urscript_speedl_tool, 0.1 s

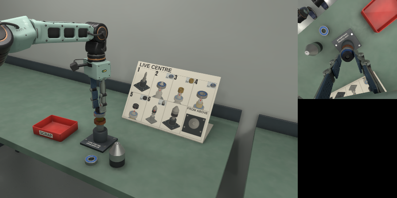R -175 411 839, 2 100 0, -68 1 73, 41. Base. Camera 582, 2 41 91, 100 -5 0

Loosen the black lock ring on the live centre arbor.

speedl(in_tool([-0.002, -0.004, 0.001, -0.01, 0.05, 2.10]), a=5)
rq_move(179)
set_base([0.000, 0.000, 0.00])
